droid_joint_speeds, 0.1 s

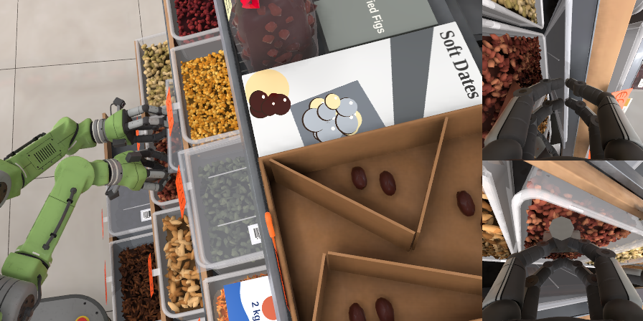R joints -67 15 24 46 114 61 133, 464 312 894, 78 28 -56, -41 90 -12, 11, tips 19 -14 146, 18 13 146, -18 5 145, -18 -5 145. L joints 56 -29 52 39 139 -84 78, 477 403 960, 98 -8 20, -20 0 98, 0, tips 18 11 146, 18 -5 142, -18 -4 143, -18 11 146. Torso joints 785. Camera 449 -333 2070, 15 47 -87, 98 -17 8

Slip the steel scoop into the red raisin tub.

[0.14, 0.59, -0.48, -0.51, 0.01, -0.40, 0.38, 1.00, 0.000, 0.000, 0.000, 0.000, 0.000, 0.000, 0.000, 0.000, 0.000, 0.000, 0.000, 0.000, 0.00, 0.00, 0.00, 0.00, 0.00, 0.00, 0.00, 1.00, 0.000, 0.000, 0.000, 0.000, 0.000, 0.000, 0.000, 0.000, 0.000, 0.000, 0.000, 0.000, 0.000]
